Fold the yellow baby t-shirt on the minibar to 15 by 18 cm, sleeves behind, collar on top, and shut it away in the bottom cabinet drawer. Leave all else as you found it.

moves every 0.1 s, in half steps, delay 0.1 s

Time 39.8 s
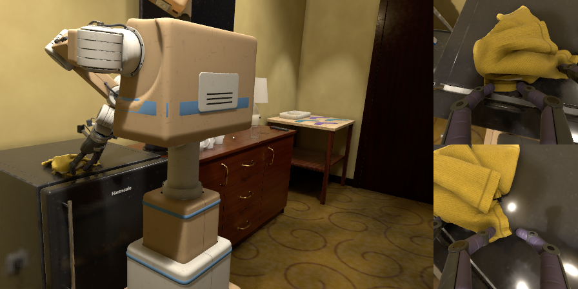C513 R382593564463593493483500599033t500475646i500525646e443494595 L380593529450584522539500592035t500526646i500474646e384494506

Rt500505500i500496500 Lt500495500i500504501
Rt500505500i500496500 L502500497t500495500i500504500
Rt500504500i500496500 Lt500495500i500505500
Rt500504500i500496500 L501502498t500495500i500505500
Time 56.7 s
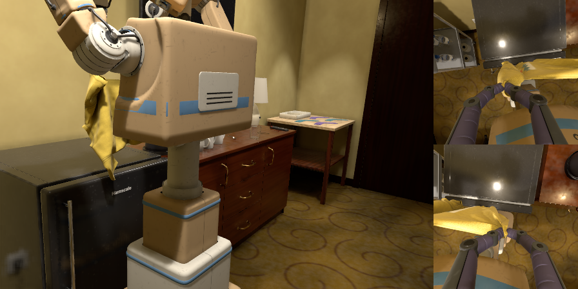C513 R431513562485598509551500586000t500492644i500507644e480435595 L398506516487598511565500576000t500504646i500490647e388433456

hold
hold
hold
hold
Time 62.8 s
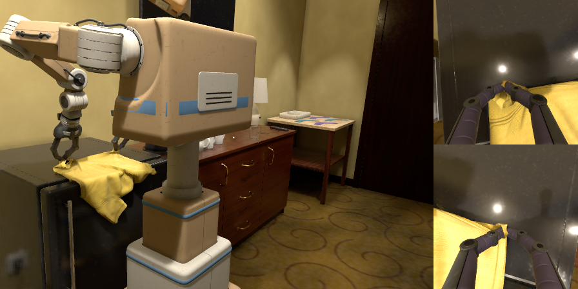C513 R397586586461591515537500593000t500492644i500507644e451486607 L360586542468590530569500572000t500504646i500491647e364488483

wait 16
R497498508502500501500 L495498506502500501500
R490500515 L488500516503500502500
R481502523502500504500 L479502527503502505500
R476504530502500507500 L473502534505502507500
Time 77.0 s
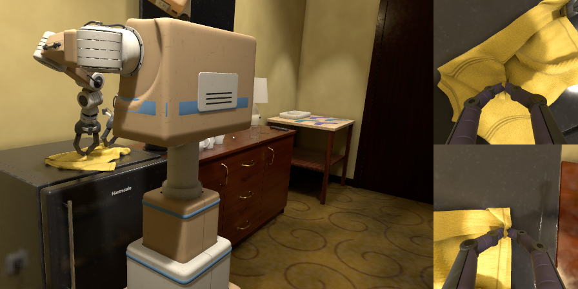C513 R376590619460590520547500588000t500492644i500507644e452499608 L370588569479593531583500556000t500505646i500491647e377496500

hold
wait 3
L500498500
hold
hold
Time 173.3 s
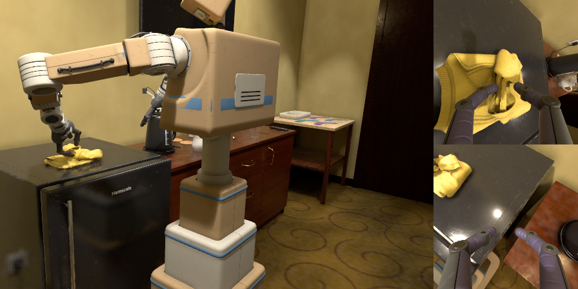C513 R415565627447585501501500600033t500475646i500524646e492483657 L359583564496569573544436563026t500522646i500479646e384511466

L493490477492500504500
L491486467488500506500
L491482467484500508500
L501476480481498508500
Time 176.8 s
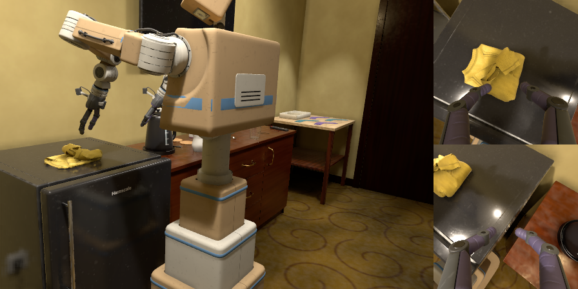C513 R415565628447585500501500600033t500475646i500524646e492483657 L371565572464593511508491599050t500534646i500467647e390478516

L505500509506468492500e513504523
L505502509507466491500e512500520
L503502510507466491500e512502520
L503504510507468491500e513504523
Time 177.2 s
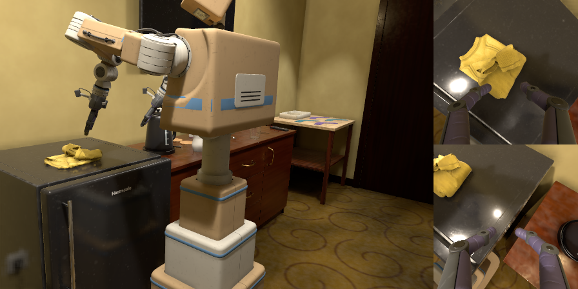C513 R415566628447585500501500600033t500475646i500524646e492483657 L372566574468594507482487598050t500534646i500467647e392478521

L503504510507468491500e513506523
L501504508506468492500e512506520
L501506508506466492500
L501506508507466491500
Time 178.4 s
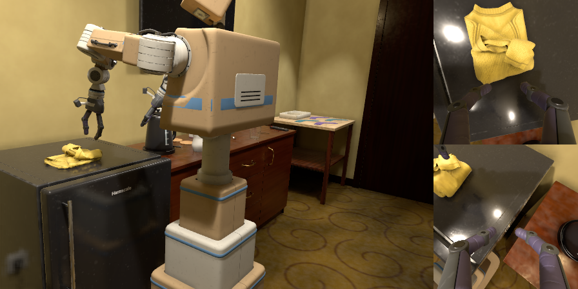C513 R415566628447585500501500600033t500475646i500524646e492483657 L371572581485599503419486557050t500534646i500467647e397486530

L499514504507476495500
L499526504505486497500
L498538503
L498536503500500500500
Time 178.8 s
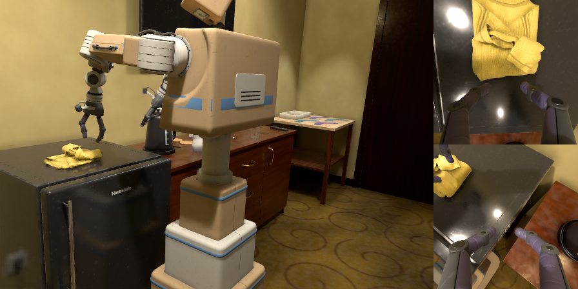C513 R415565628447585500501500600033t500475646i500524646e492483657 L371577583489599505410488541050t500534646i500467647e398491532

L499526502
L501512498
hold
L502498494
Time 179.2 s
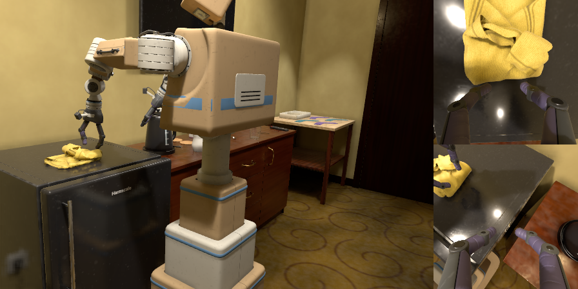C513 R415566628447585500501500600033t500475646i500524646e492483657 L370583584489599505410488541050t500534646i500467647e401496534

hold
hold
hold
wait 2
L503498492
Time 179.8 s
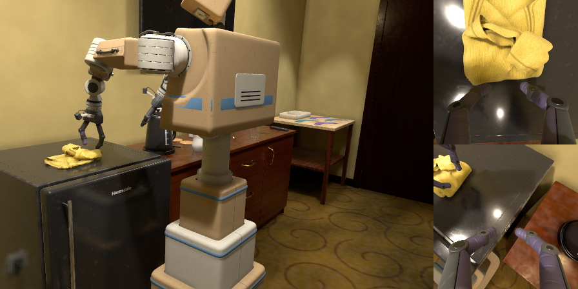C513 R415566628447585500501500600033t500475646i500524646e492483657 L370583584489599505410488541050t500534646i500467647e400496534

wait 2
L504496495
hold
L502496494
L502496488
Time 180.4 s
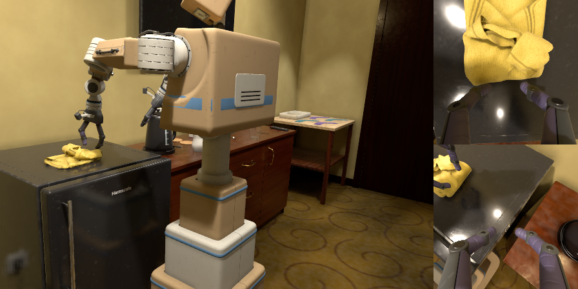C513 R415566628447585500501500600033t500475646i500524646e492483657 L370583584489599505410488541050t500534646i500467647e400496534

L498494483
L493494474
L489494468
L488494467
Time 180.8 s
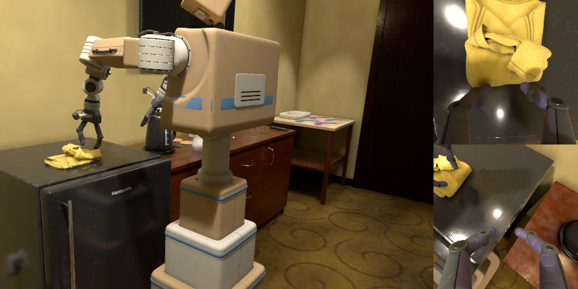C513 R415566628447585500501500600033t500475646i500524646e492483657 L368583580489599505410488541050t500534646i500467647e397495531

L488494467
L486496469
L486496469
L489496468
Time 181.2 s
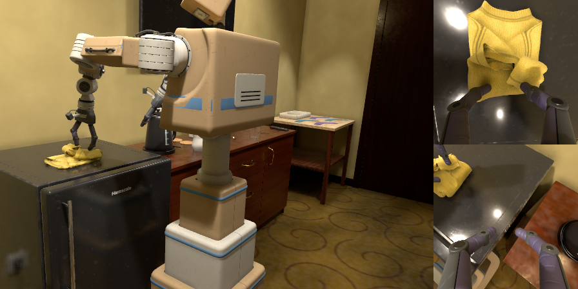C513 R415566628447585500501500600033t500475646i500524646e492483657 L365582575489599505410488541050t500534646i500467647e392493525

L488498467
L486498469
L487498472
L487498472
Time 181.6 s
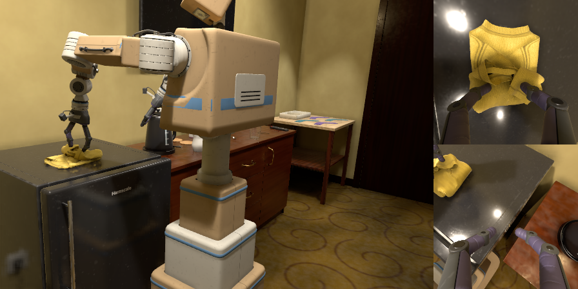C513 R415566628447585500501500600033t500475646i500524646e492483657 L362582568489599505410488541050t500534646i500467647e389493519

L485500470
L486502469
L487504472
L487506472
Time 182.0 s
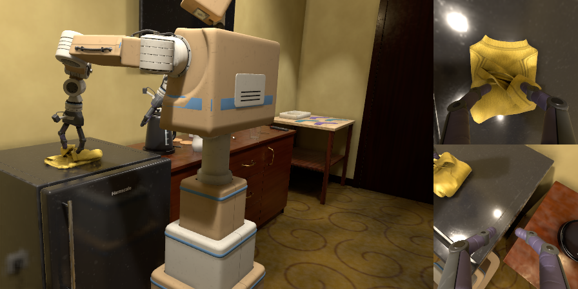C513 R415566628447585500501500600033t500475646i500524646e492483657 L358583562489599505410488541050t500534646i500467647e386493513

L487508474
L489512476
L492516478
L494516482
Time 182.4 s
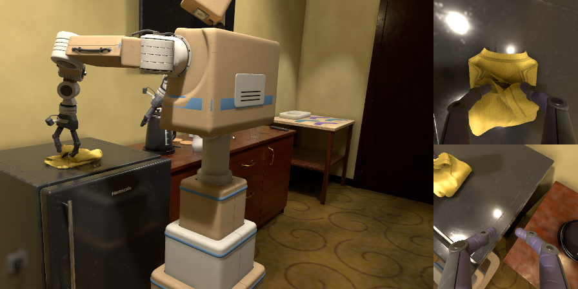C513 R415566627447585500501500600033t500475646i500524646e492483657 L355586557489599505410488541050t500534646i500467647e385494510

L497512490
L501506493
L502500497
hold
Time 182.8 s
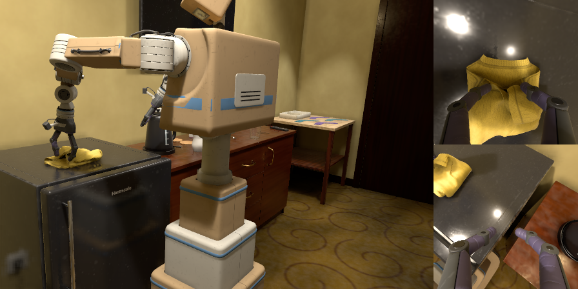C513 R415566627447585500501500600033t500475646i500524646e492483657 L354588556489599505410488541050t500534646i500467647e384496508

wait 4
L503496502
hold
hold
hold
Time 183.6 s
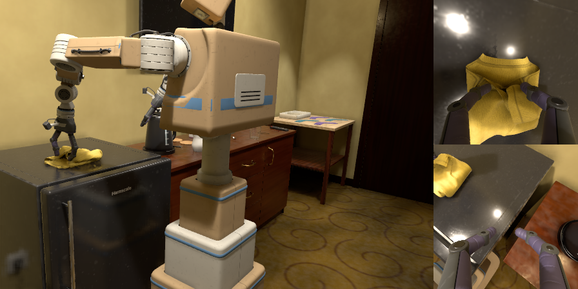C513 R415566627447585500501500600033t500475646i500524646e492483657 L354588556489599505410488541050t500534646i500467647e384496509

L504484498
L504470498
L505456497
L505450497
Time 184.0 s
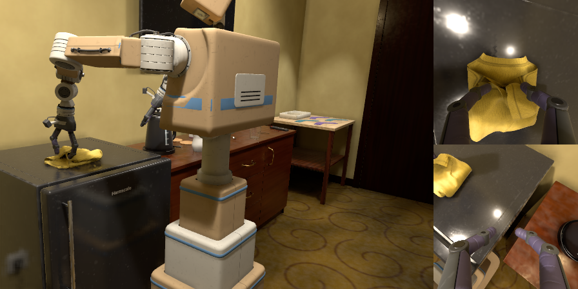C513 R415566627447585500501500600033t500475646i500524646e492483657 L354586556489599505410488541050t500534646i500467647e384494508

L507452498
L510458503
L518464509
L526466518
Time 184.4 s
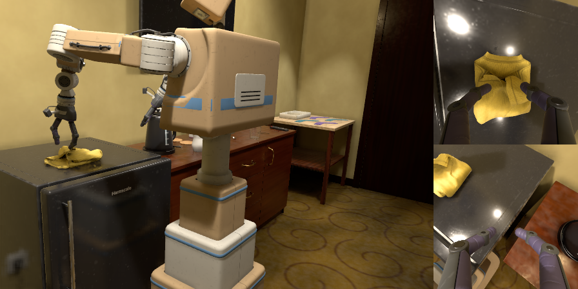C513 R415565627447585500501500600033t500475646i500524646e492483657 L355576556489599505410487541050t500534646i500467647e384489506

L536470529e513476528
L541474532e517474534
L538482530e515484530
L528490522
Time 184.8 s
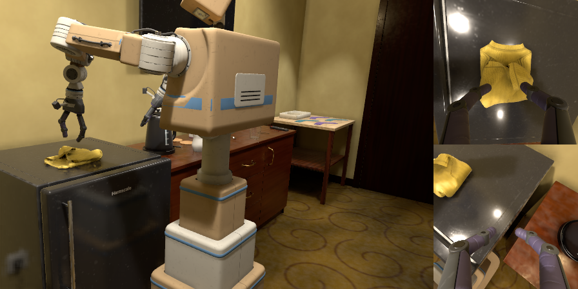C513 R415565627447585500501500600033t500475646i500524646e492483657 L361570562488599505410487541050t500534646i500467647e386483510

L517494511
hold
hold
hold
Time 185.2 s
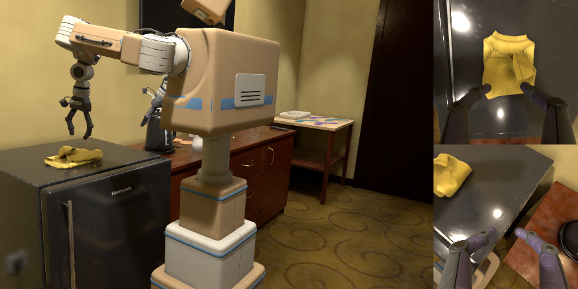C513 R415566628447585500501500600033t500475646i500524646e492483657 L365569565489599505410488541050t500534646i500467647e387482513

hold
L502498501500494503500
L499498504502488507500
L497500508503480510500e507498513
L495504506502474514500e511498522
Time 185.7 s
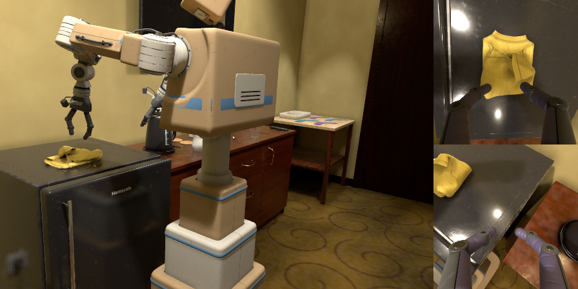C513 R415566628447585500501500600033t500475646i500524646e492483657 L365569566486599505408486537050t500534646i500467647e387483513

L494506508502474517500e513500526
L494508508502472517500e511510524
L494510508503472515500
L495512506503472515500
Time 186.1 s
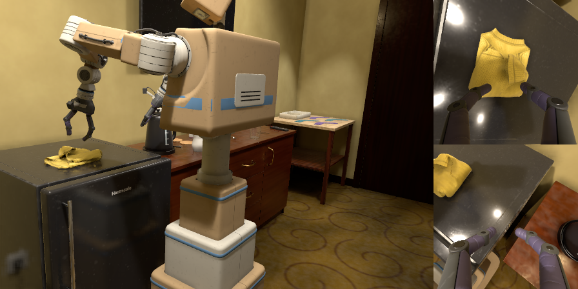C513 R415565628447585500501500600033t500475646i500524646e492483657 L363571568475597503405475518050t500534646i500467647e389483517

L495514506502472517500
L495514506502474517500
L495516506502476514500
L496518505503482510500
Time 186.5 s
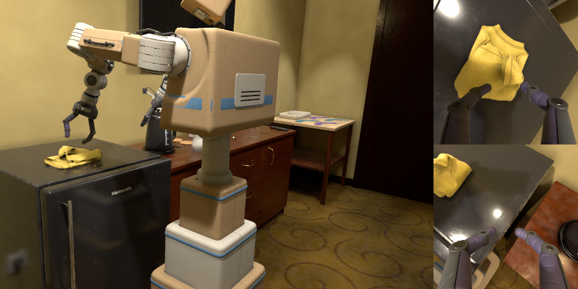C513 R415566628447585500501500600033t500475646i500524646e492483657 L361574570464593498407464498050t500534646i500467647e392487523

L495524503502488507500
L490530500
L487530497
L487524494
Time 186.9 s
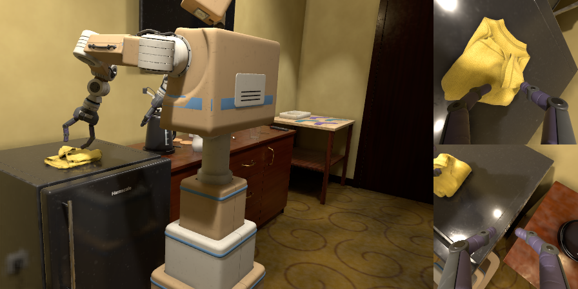C513 R415566628447585500501500600033t500475646i500524646e492483657 L359580571460592495409460489050t500534646i500467647e395492527

L482512493
L478502493
L473496492
L470496489
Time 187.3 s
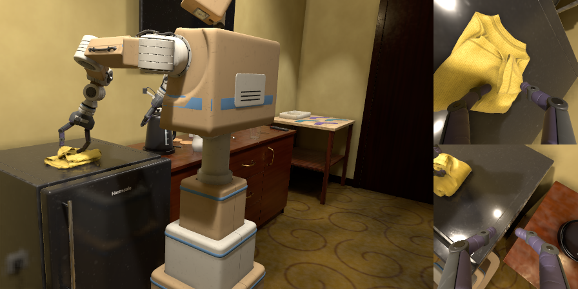C513 R415566628447585500501500600033t500475646i500524646e492483657 L354584570460592495409460489050t500534646i500467647e395495528

L470496486
L471494485
L474494484
L475494483
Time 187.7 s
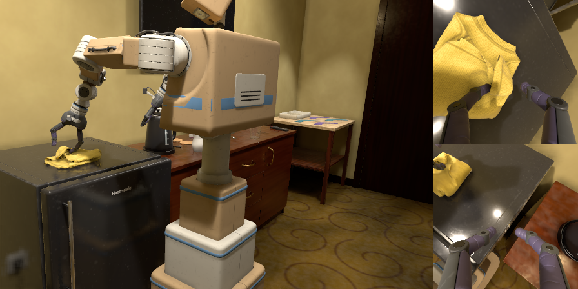C513 R415566628447585500501500600033t500475646i500524646e492483657 L347583568460592495409460489050t500534646i500467647e394495527

L475496483
L474496482
L475496480
L475498480
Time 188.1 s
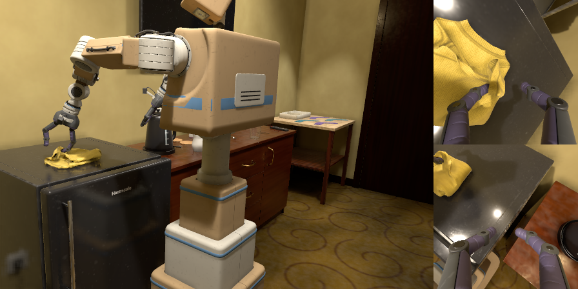C513 R415566628447585500501500600033t500475646i500524646e492483657 L341583565460592495409460489050t500534646i500467647e393496525

L475500483
L475500483
L475502483
L480504484
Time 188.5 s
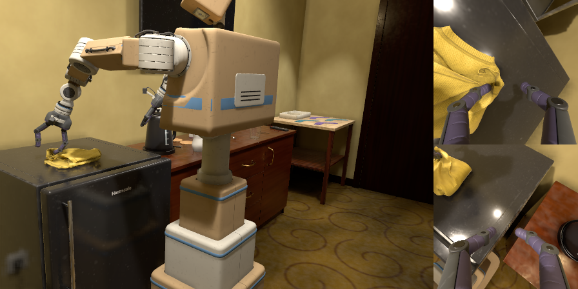C513 R415566628447585500501500600033t500475646i500524646e492483657 L335583562460592495409460489050t500534646i500467647e392497524

L487506487
L495508491
L499504494
L504500495
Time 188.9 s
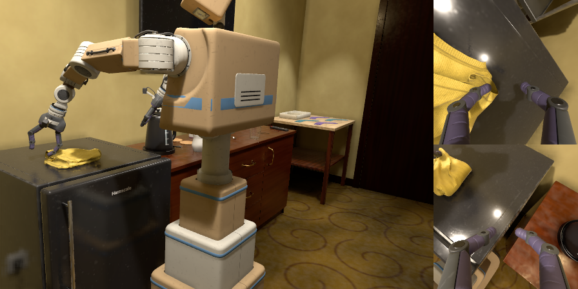C513 R415566628447585500501500600033t500475646i500524646e492483657 L331585560460592495409460489050t500534646i500467647e393500525

hold
hold
hold
hold
L505496494
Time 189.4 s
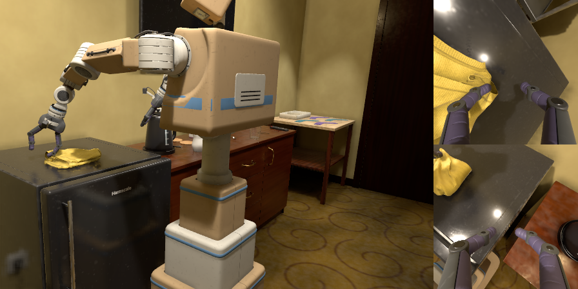C513 R415566628447585500501500600033t500475646i500524646e492483657 L331586560460591495409459489050t500534646i500467647e393501525

L506496492
L506496492
hold
hold
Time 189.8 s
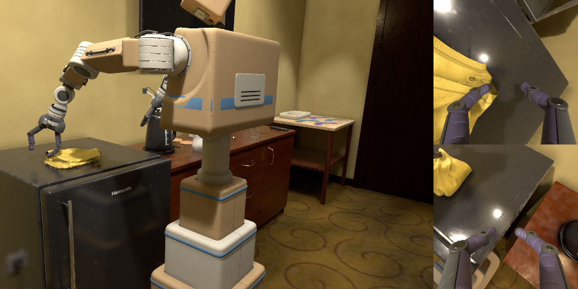C513 R415566628447585500501500600033t500475646i500524646e492483657 L331586559460591495409459489050t500534646i500467647e393500524

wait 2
L513500493
L520500491
L517492491
L514480496500502500500
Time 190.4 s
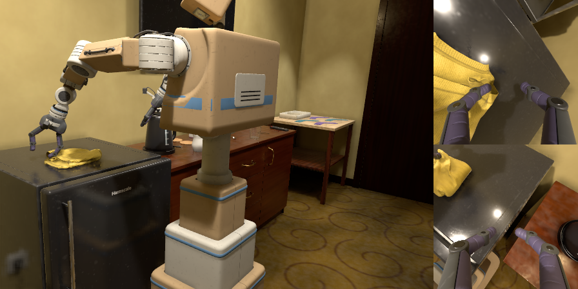C513 R415566628447585500501500600033t500475646i500524646e492483657 L333586559460591495409459489050t500534646i500467646e391499522

L510468497
L508456499
L508456499
L508460499497502500500
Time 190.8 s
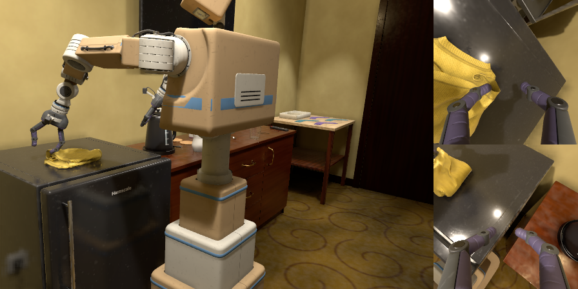C513 R415566628447585500501500600033t500475646i500524646e492483657 L335581559459591496409459490050t500534646i500467646e389494520

L513470500496514499500
L517476501491528498500
L522480502490534500500
L524482501490534500500
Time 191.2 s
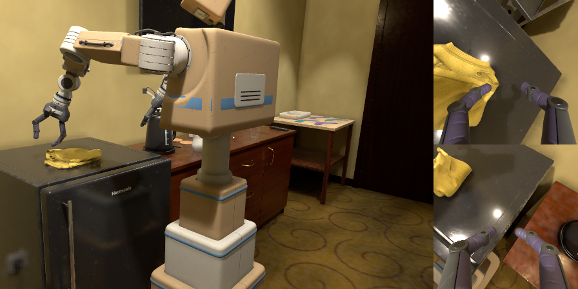C513 R415566628447585500501500600033t500475646i500524646e492483657 L337574559459591497409459501050t500534646i500467646e388489518

L529482502488534498500
L532484502488534498500
L533484503488534498500
L536484503488534498500
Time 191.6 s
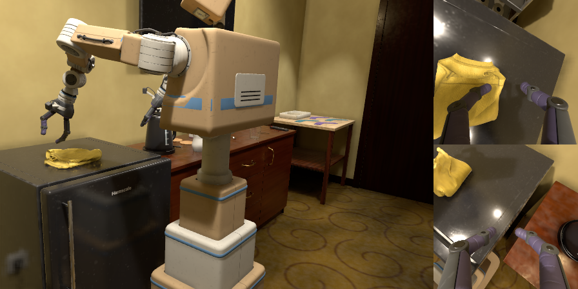C513 R415566628447585500501500600033t500475646i500524646e492483657 L342571561459591500412461527050t500534646i500467646e388484515

L537484504490534500500
L539486505491534498500
L539488505490534497500
L538490507488534498500
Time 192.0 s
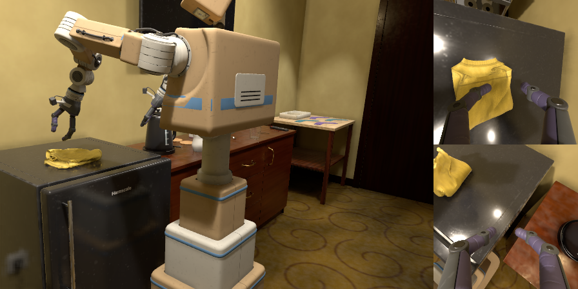C513 R415566628447585500501500600033t500475646i500524646e492483657 L349568562460592503422464552050t500534646i500467646e388480513

L538492507488534498500
L535492507488534498500
L531494506490534500500
L529496505490534500500
